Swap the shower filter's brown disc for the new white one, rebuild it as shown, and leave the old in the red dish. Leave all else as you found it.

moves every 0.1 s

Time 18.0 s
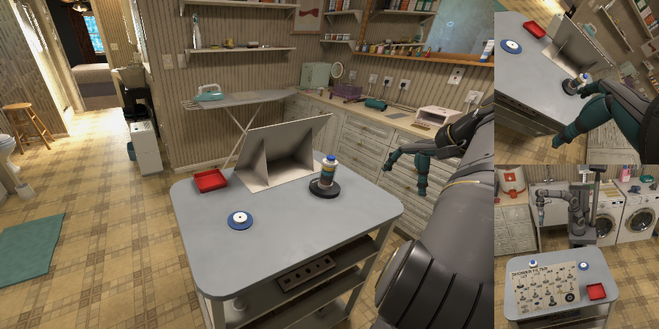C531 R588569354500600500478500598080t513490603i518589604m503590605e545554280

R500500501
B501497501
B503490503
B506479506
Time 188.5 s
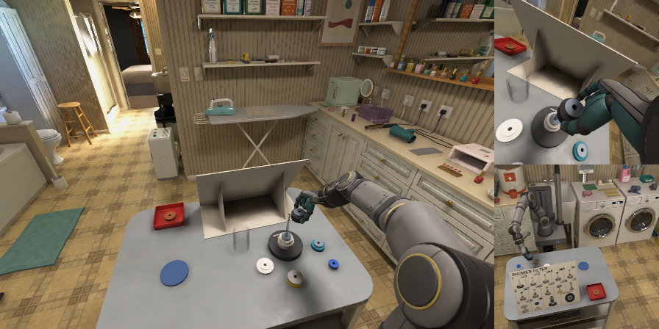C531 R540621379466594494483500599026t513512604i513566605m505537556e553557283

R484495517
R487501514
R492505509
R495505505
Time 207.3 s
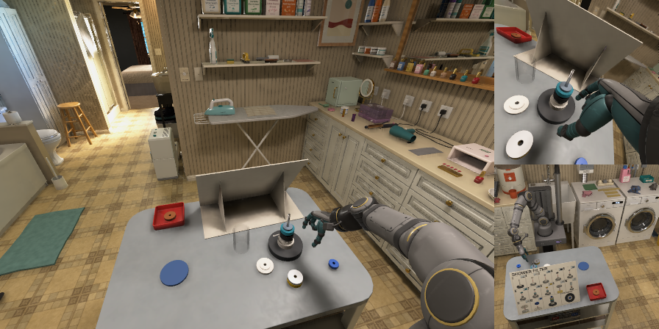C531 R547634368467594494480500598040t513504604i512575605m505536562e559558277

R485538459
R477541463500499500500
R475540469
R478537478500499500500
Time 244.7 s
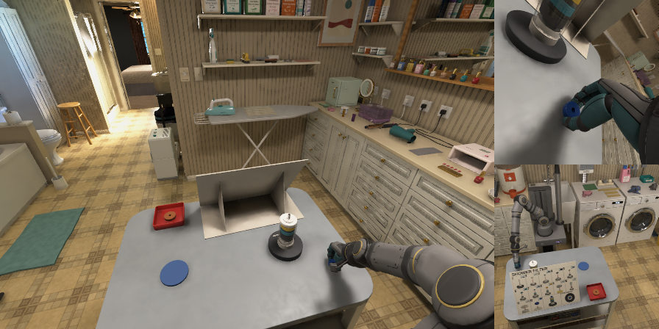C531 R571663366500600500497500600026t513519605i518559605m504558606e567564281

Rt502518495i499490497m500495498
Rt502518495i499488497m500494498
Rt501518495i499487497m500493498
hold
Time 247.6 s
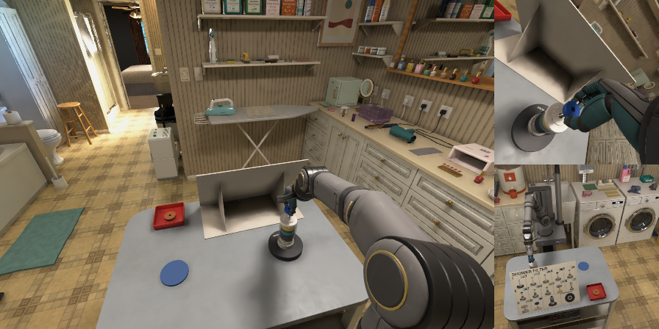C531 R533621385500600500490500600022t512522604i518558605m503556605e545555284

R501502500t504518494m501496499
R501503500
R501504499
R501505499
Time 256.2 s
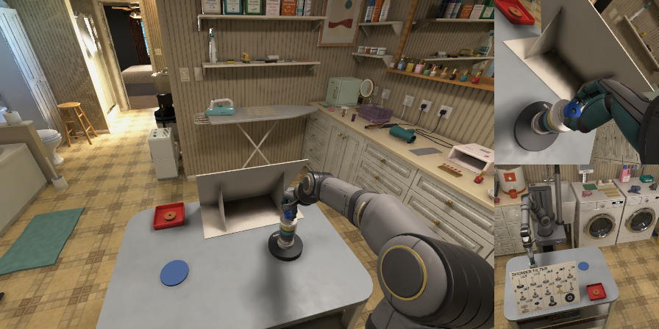C530 R533627385500600498482502598023t511520604i518556605m504556605e548557287

R500500500501567500500
R501500500501569499500
R501500500501572498500t504518495e484509528
R501500500501574498500
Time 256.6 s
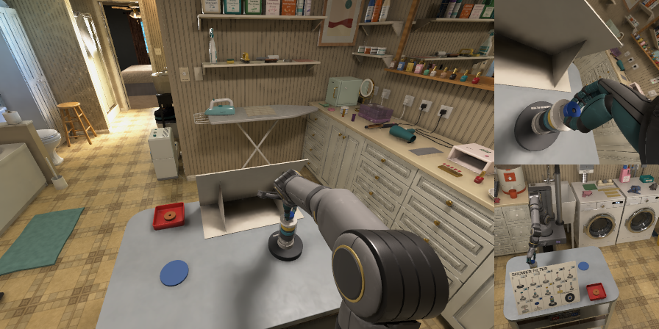C531 R533626385498600499554502584023t512521604i518557605m503557605e536555288

R500500501500575498500
R500500501500575498500
R500500501499575498500
R499500500499574498500
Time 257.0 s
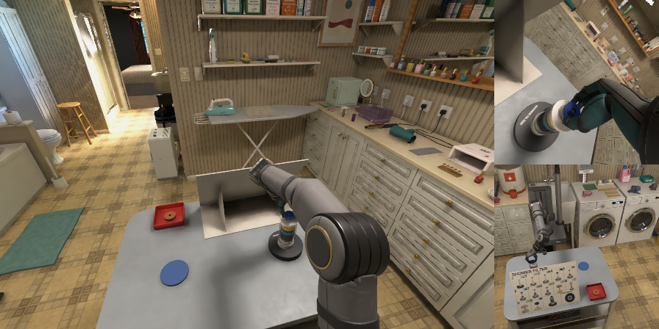C531 R534626385499600501599501517023t513520604i518556605m503556605e532564305

R499500500499564499500t501511498i500494499m500496499
R498500499499542499500t501501500i500499500m500499500
Rt501499500i500501500m500501500
Rt501499500i500502500m500501500
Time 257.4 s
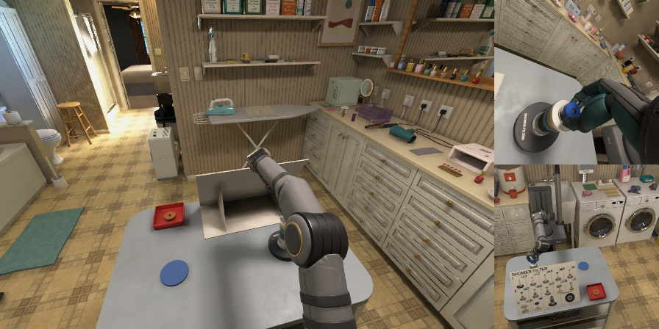C531 R534626385500600501592501462026t512519604i518558605m503557606e528575316

Rt501498500i500502500m500502500
Rt500497500i500502500
R500500500i500502500m500502499
hold
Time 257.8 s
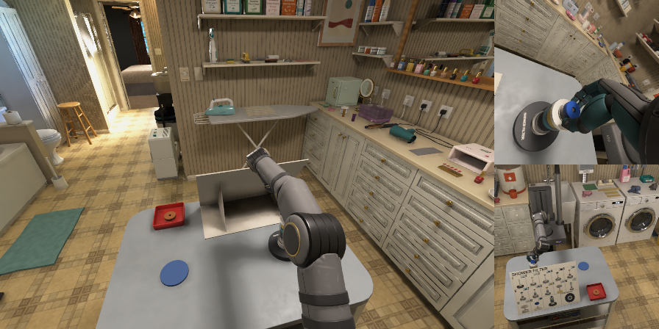C531 R533626385500600500592500461032t513516604i519561605m503560605e528576317

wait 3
Rm500502500
Ri499500500
Ri499501500
hold
hold
R501499500500478500500e508482485
R501499501500455500500
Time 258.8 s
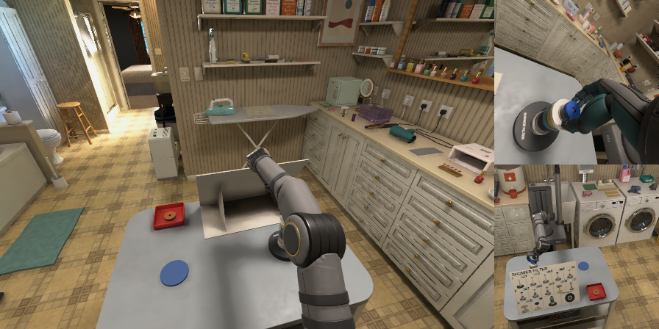C531 R533627385500600500593500464034t513516604i517562605m503562605e528575316

R500499500500435500500
R500499499500428500500
R499500499500426500500
R500500499500426500500
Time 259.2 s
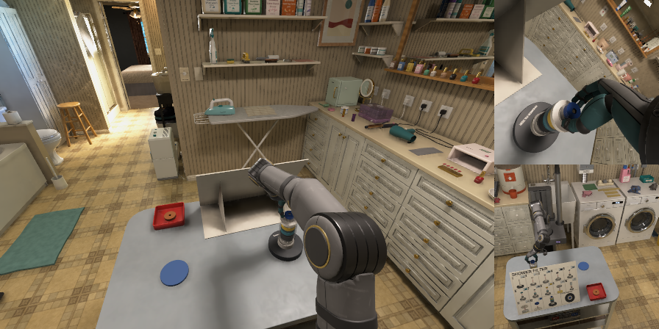C531 R533626386500600500593500537034t513516604i517562605m503563605e533561301

R500500499500427500500
R500500499500429501500
R500499499500432501500e517490472
R501499500501435501500
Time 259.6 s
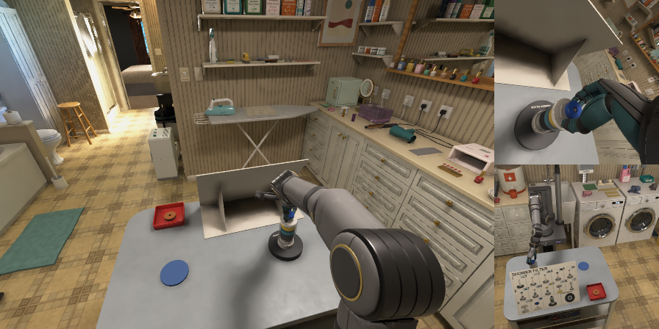C531 R533627385500600498538502592034t513516604i517563605m503563605e537555287

R502499502501436501500
R502499503501434501500
R501497503501431502500e575532515
R501495502501429503500
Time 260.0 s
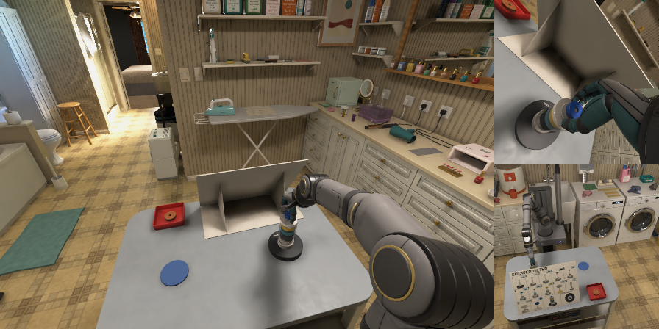C531 R533628385502600498468502595034t513516604i517563605m503563605e551558287

R502495502501427503500
R503496502501426503500
R502499502500426502500
R501501501499426502500
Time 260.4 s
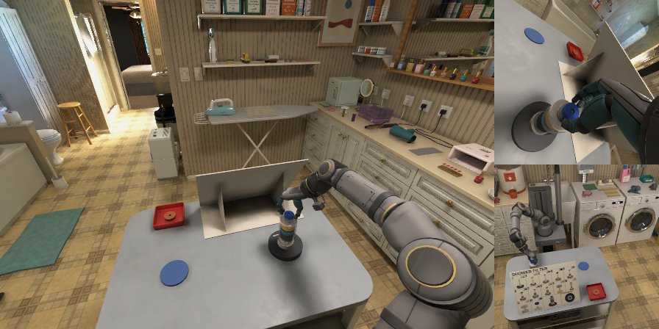C531 R533626385501600501409501542034t513516604i517563605m503563605e569576300

R501502500498436501500
R501503499498458501500
hold
hold
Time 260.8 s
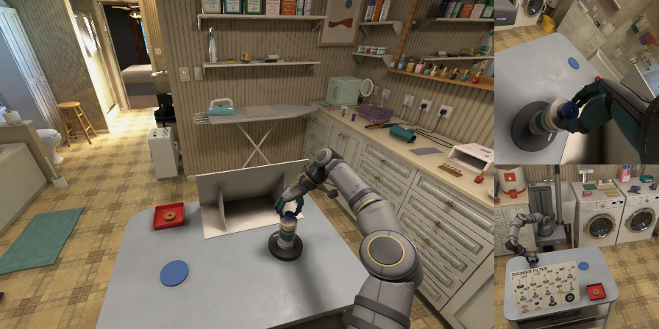C531 R533626385500600501401500487034t513516604i517563605m503563605e564588314

Rt500505500i500495500m500496500
hold
Rt500505500i500495500m500496500
Rt500501500i501500500m500496500
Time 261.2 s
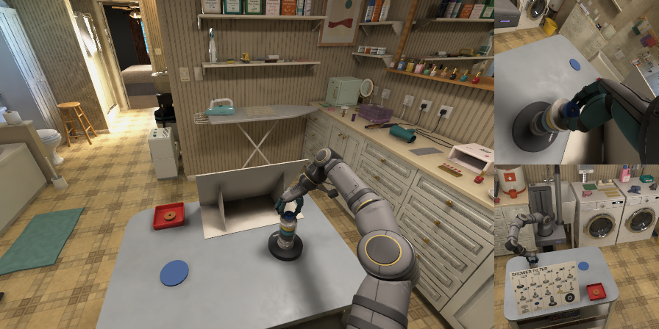C531 R533627385500600500401500486027t513519604i517559605m503559605e563588314

R500499500500499500500t500502500i500498500m501500500
Rt501509498i500493498m501498499
Rt501517496i499488497m500496499
Rt501514497i500491498m500497499
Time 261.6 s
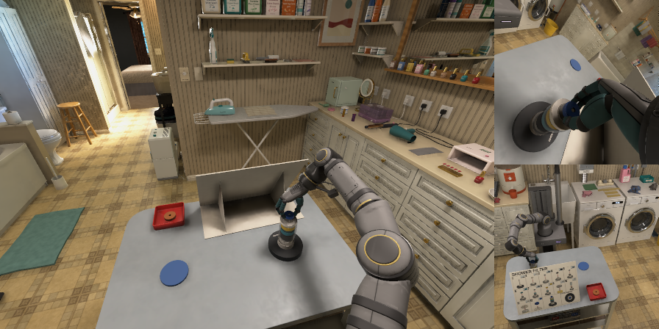C531 R533627385500600500401500485024t513521604i518558605m503557605e563588315

R500499500500511500500t501514497i500490498m500496499
R500499500500532500500
R499499500500553500500e525464451
R499499499500567500500
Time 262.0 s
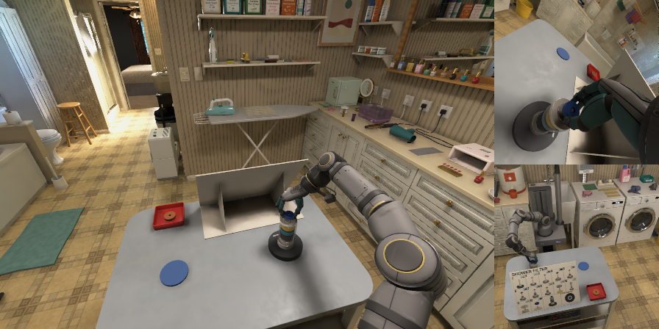C531 R533626385501600500402501520023t512521604i519557606m503556604e567583308

R499500499500572500500t503516496i498489497
R499500500500574500500t503518494i498488496m500497499
R499501500500574500500t504521494i499487496m500496499
R500502500500574500500
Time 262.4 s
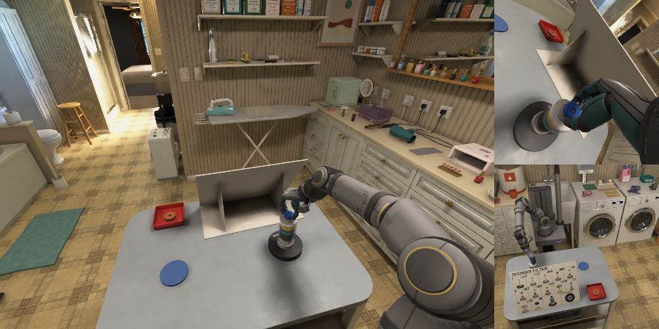C531 R533627385501600499439501579023t510521604i518556605m503556604e562565291

R500501500501573500500t506520494
R500500500501569500500
R500499500501566500500
R500499500501566499500
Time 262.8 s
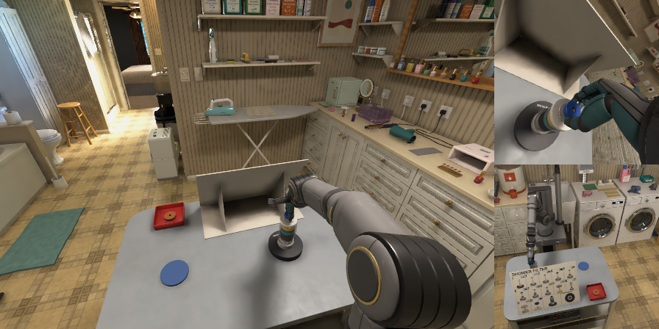C531 R533627385499600498521502598022t511522604i519557605m503556605e540555286

R499499500501570498500
R499499501501573498500e487513535
R499499502501575498500
R500499502500575498500
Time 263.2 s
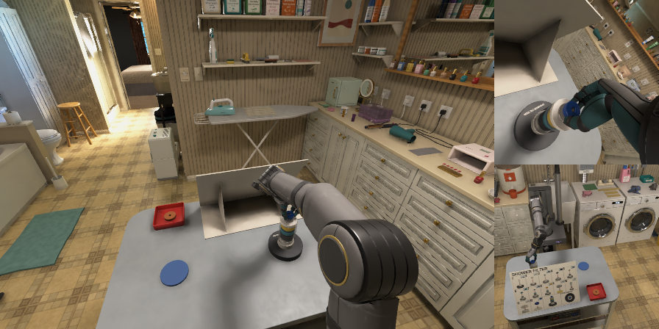C530 R533627385498600500584502553023t511522604i519558605m503556605e534557294

R500499502500575498500t506519494
R500499501499574498500
R499500501499570498500t505515496i499489497m500497499
R499500501499551498500t502505499i500496499m500499499
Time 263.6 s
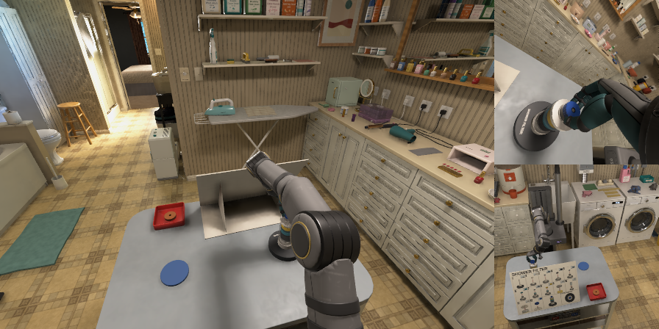C531 R534627385499600501597501476023t511521604i518557605m503556605e530570311

R499500500499529499500t500499500i500501500m500501500
Rt500499500i500501500m500501500
R500499500t501498500i500502500m500502500
Rt501498500i500502500m500502500
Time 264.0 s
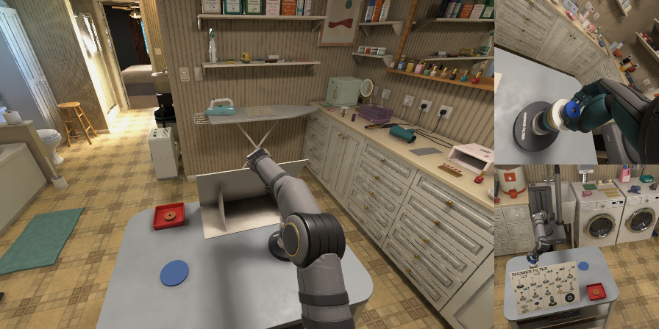C531 R533627385500600500592500461027t511519604i519560606m503559605e528576317

Rt501496500i500504500m500504500
Ri500503500
Rt501498500
R500500500i499500500
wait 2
R501500500500478500500m501500500e507481485
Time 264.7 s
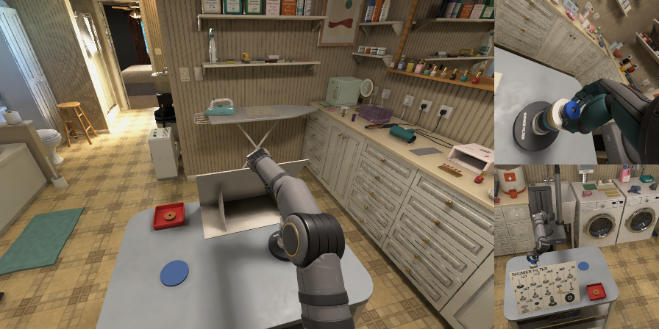C531 R533627385500600500592500461034t512516604i518563606m503562605e527576317

R501499501500455500500t501500500
R501499500500435500500
R500499499500428500500
R500499499500426500500
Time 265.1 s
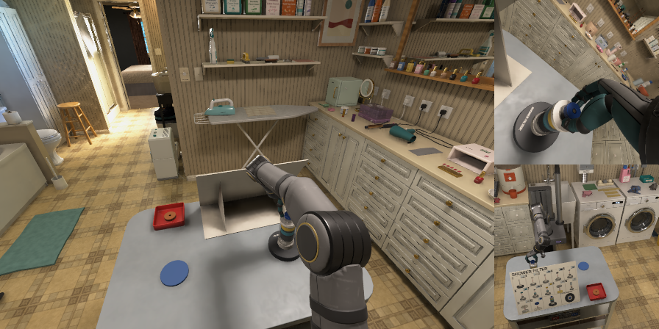C531 R534627386500600500599500516034t513516604i518563606m504562605e531564305

R500499499500426500500
R500499499500427500500
R499500499500428501500
R500500499500432501500e518491472
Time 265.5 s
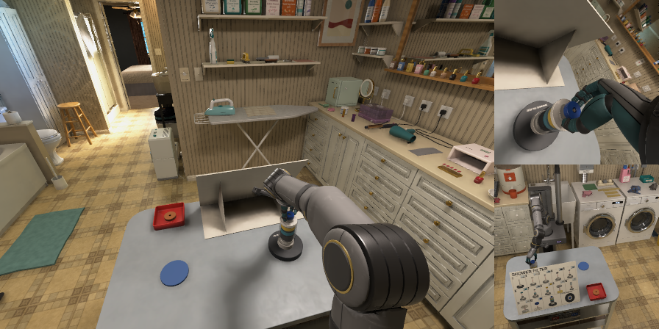C531 R533627385500600498555501583034t513516604i518563606m504562605e535555289

R501499501501435501500
R502499502501436501500
R501499503501434501500
R501497503501431502500
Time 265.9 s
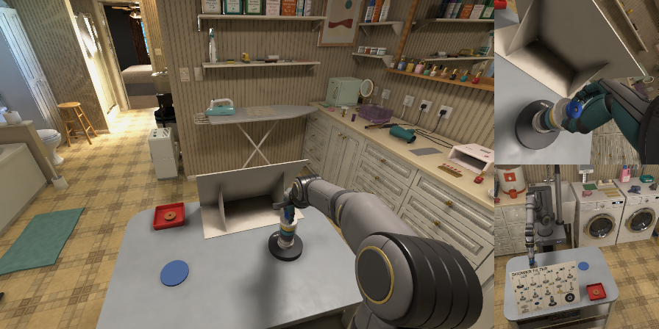C531 R533628385502600498486502599034t513516604i518563606m504562605e545556286

R501496502501429503500
R502495502501427503500
R502497501501426503500
R502498501500426502500
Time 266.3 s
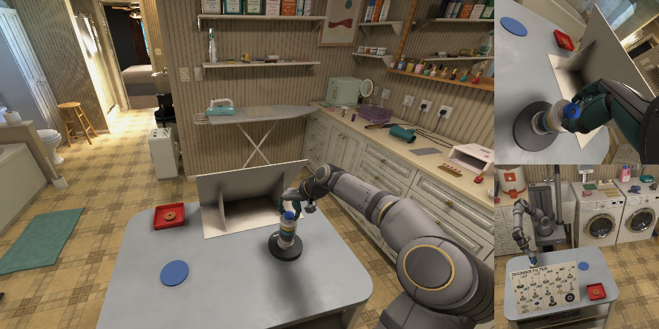C531 R533627385502600500420501559034t513516604i518563606m504562605e566570295

R502500501499426502500
R501501500498436501500
R501503500498458501500
hold
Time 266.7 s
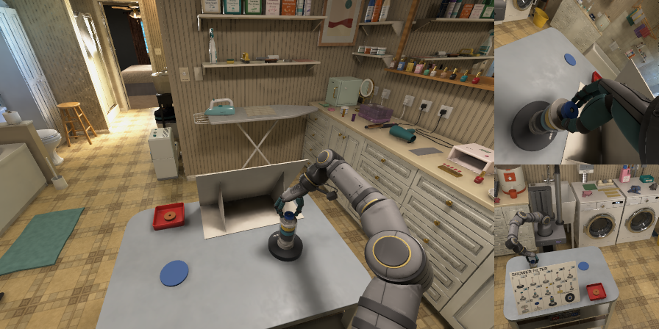C531 R533626385500600501400500491034t513516604i518563606m504562605e564586312

R501501499499493500500
R500500499t500504500i500494500m500496500
hold
Rt500504500i500494499m500496500
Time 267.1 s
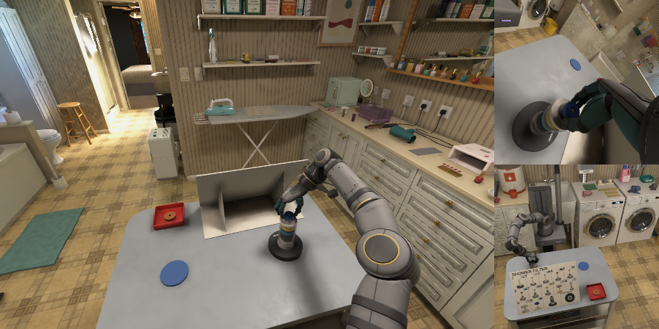C531 R533627385500600500401500485030t513517604i518560606m504560605e563587314

Rt500499500i500499499m500496500
Rt500504499i500496499m499500500
Rt501512498i500491498m500498499
Rt501520495i499487497m500496498
Rt502520494i499486496
R500499500500510500500t502520494i499486496m500495499
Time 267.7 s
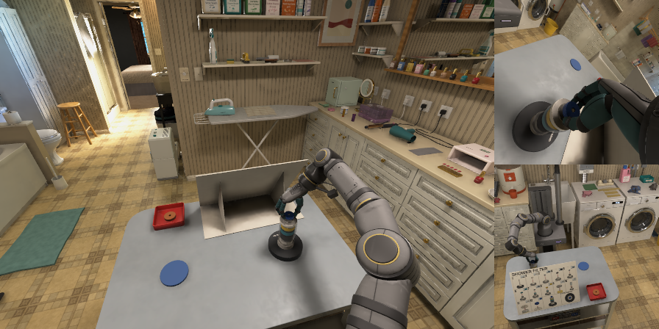C531 R533627385500600500401500485024t513520604i518557605m503556604e563587314

R500499501500532500500i499485496e520481471
R500499501500554500500
R500499500500568500500t501517496i499487497m500496499
R500500500500573501500t501519495i499486496
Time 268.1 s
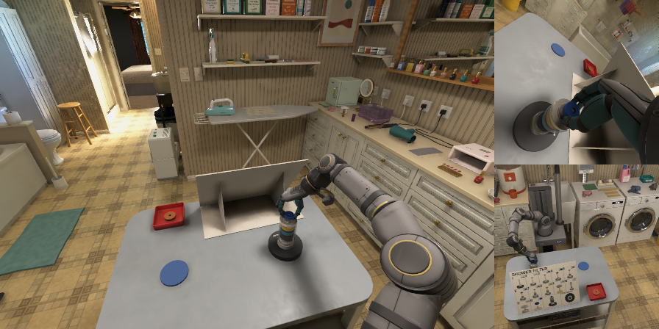C531 R533627385501600500402501520024t514520604i518557606m503556605e568578303

R500500500500574501500t501520494m500496498
R500501500500573500500
R500502500500572499500
R501501500501570499500
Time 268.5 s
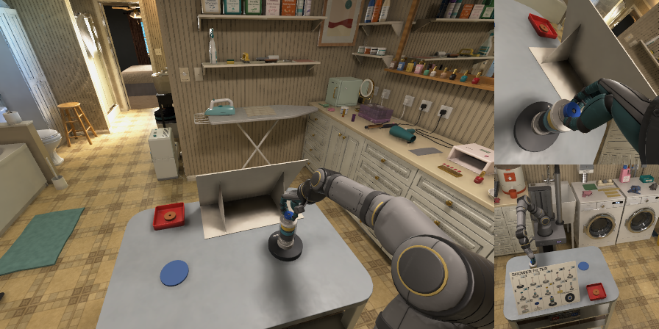C530 R533627385500600498456502590024t511520604i517556606m503556604e556560289

R501500500501567499500
R501499500501565500500
R501499500501566500500
R501499500501570499500
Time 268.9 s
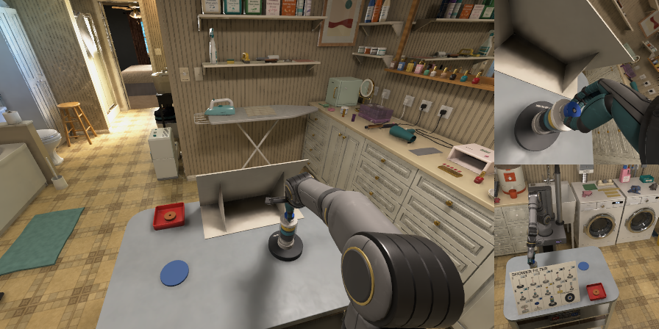C531 R533627385499600498527502596024t511521604i518557606m503557604e537554286

R501499501501573498500t505518495i499485495m501494498
R501499501500575497500e489521546
R501500501500575497500
R500500500500575498500
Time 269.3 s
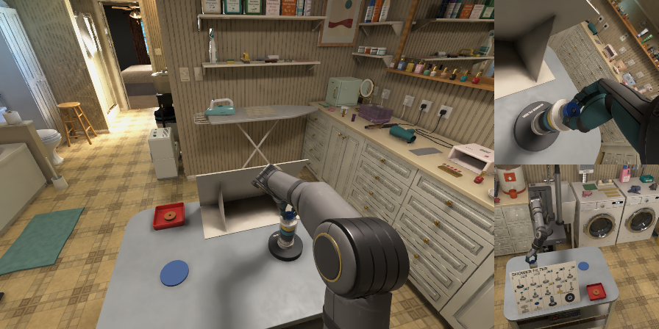C531 R534627385498600500589502546024t513520604i517557605m504556604e533559298

R500500500499574498500
R499500500499572499500t502516496i500489497m500496499
R499500500499553499500t501506499i500496499m500499500
R499500499499531499500t501500500i500501500m500501500
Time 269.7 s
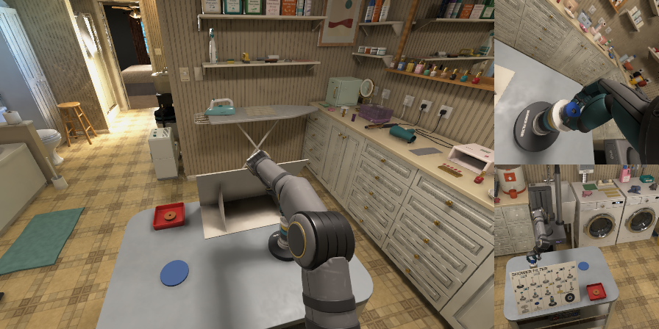C531 R534627385499600501595501470024t512520604i518557605m503557605e528573314

Rt501499500i500501500
R499500499t501498500i499501500m500501500
Rt501498500i499502500m500502500
Rt501497500i499503500m500503500
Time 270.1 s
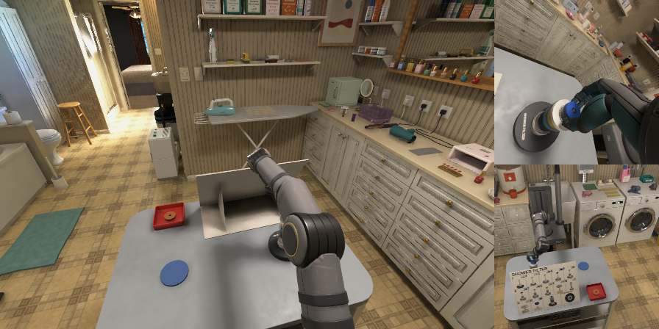C531 R534627385500600500592500461029t513518604i517560606m503559605e527576317

hold
Rt500498500i500502500m500501500
hold
Ri500500499
Ri501500500m500501500
Rt500501500
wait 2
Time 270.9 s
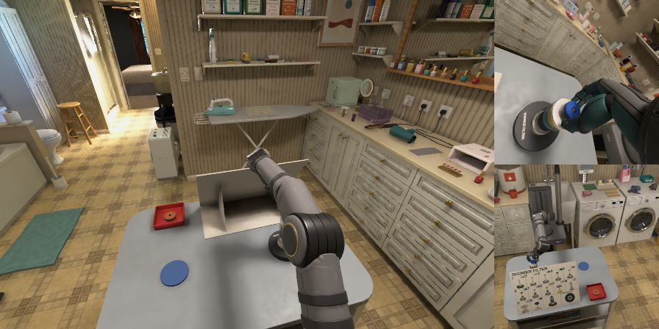C531 R533627385500600500592500461034t513516604i518562606m503562605e527576317

R501499501500478500500m500501501
R501499501500455500500t499500500e512465467
R501499500500435500500
R500499499500428500500
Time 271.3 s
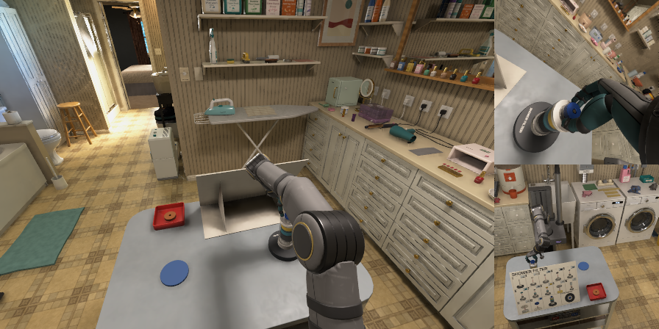C531 R534627386500600500600500506034t513516604i518562606m503563606e530568309

R499499499500426500500
R499499499500426500500
R500499499500427500500
R500500499500429501500
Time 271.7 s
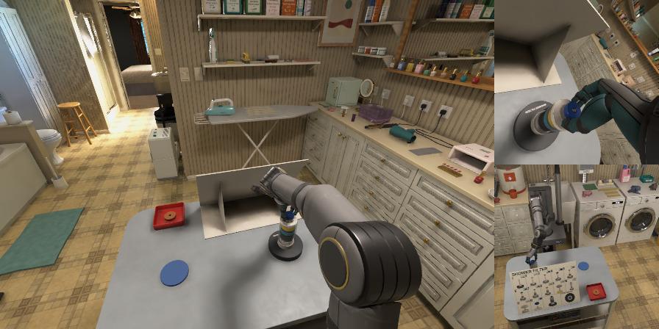C531 R533627385500600499563501577034t512516604i518562606m503563606e534557292

R501500499500432501500
R501499501501436501500e524497484
R502499502501438501500
R502499503501436501500
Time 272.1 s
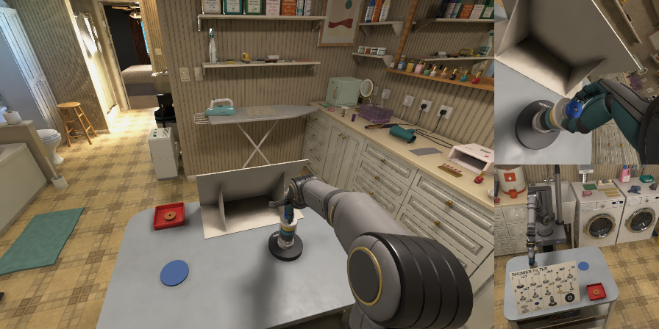C531 R533628385502600498497502600034t512516604i518562606m503563606e540555285

R502497503501433502500
R501496503501429503500
R501495502501427503500
R502496502500426503500
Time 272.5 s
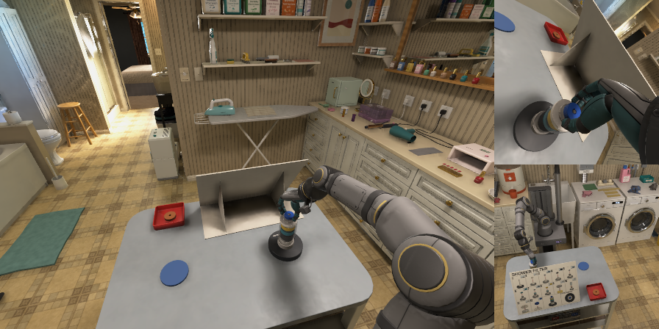C531 R533627385502600500427502569034t512516604i518562606m503563606e561564291

R502498501500426502500
R502500501499426502500
R501502500499435502500
R501503499498456501500
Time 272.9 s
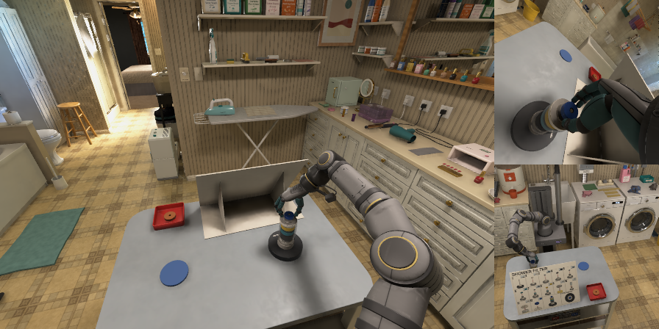C531 R533626385500600501400500498034t512516604i518562606m503563606e566582309

R501502499498477501500
hold
Rt500504500i500494500m500495500
Rt500505500m500494500
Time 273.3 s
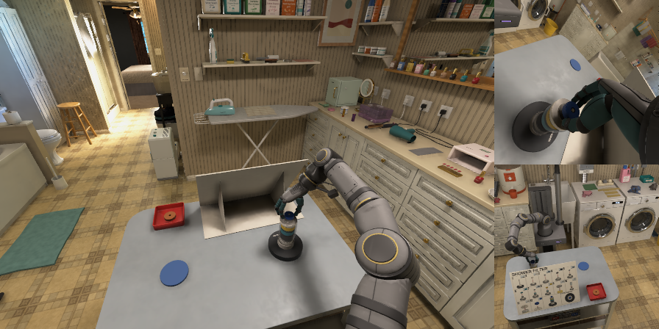C531 R533627385500600500401500485032t512517604i518561606m503562606e562587314

Ri500494499m500494499
R500500500t500501500i500499499m500496499
Rt501506499i500494499m500498499
Rt501514497i500489498m500497499
Rm500496499
Rt501514497i499489497m500495499
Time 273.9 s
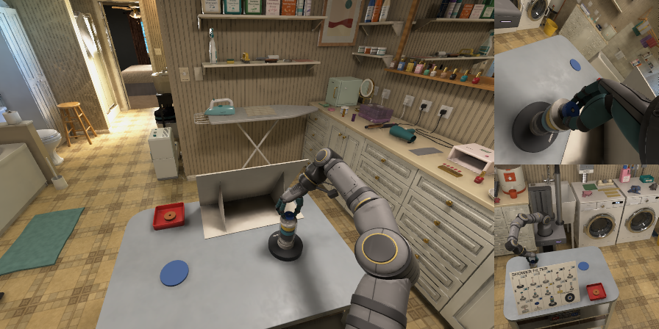C531 R533627385500600500401500485024t513520604i518557606m503556605e562587315

R500500500500509500500i499488497
R500500500500529499500e519481473
R500499500500551499500t501515496
R500499500500566500500
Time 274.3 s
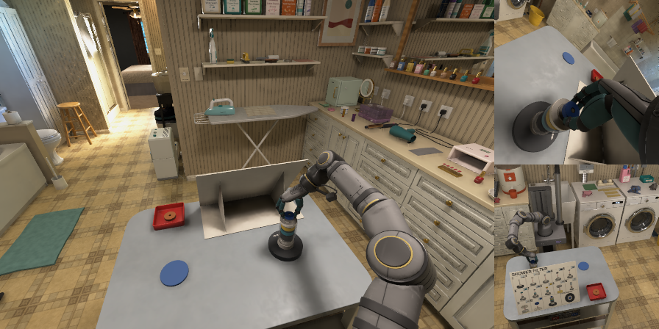C531 R533627385501600500400501509023t512520604i518557606m503555605e567582308

R500500500501573500500t503517495i499488496
R500500500501574501500t504519495i499487496m501496499
R500501500500574500500t504521493i499486495m501495498
R500502499500573500500
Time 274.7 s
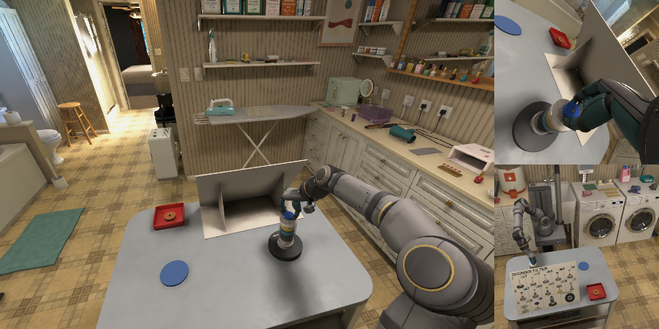C531 R533627385500600499437501578023t511520604i518556605m504555605e561565291

R500501499500571500500t505521494m500495498
R500500499501567500500t506520494
R500500499501563500500
R500500500501564499500
